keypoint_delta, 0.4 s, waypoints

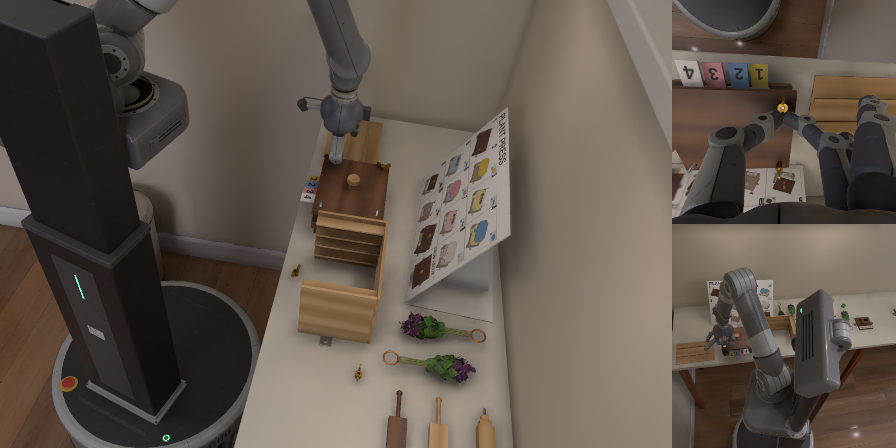R 81 898 1119, 1 100 7, 13 -7 99, 0, tips 0 -13 175, 30 104 173, 0 8 178, -30 95 176. Base. Camera 1006, 6 71 70, 100 -9 0

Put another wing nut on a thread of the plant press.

R499500501500501493501500506t500496500i500499501m500506500r500500500 B500500500
